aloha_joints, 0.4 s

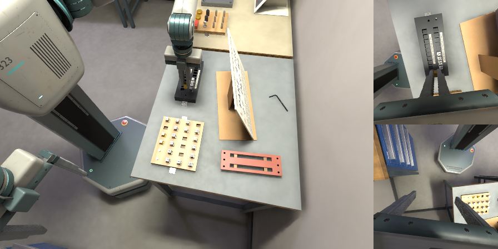R joints 102 58 -77 138 -69 100 -97, 393 -261 1074, 0 0 -100, 0 100 0, 128. L joints 87 63 -97 135 82 -83 -3, 430 294 888, 0 -1 -100, 97 26 0, 11. Torso joints 688. Base. Camera 701 -162 1540, -24 38 -89, 89 44 -5
[1.523, 1.094, -1.699, 2.350, 1.435, -1.455, -0.047, 0.09, 1.772, 1.005, -1.343, 2.410, -1.199, 1.749, -1.691, 1.00, 0.688, 0.000, 0.000, 0.000]

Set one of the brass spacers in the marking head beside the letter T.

[1.543, 1.274, -1.724, 2.290, 1.445, -1.436, -0.284, 0.05, 1.766, 1.004, -1.337, 2.409, -1.201, 1.753, -1.690, 1.00, 0.689, 0.000, 0.000, 0.000]
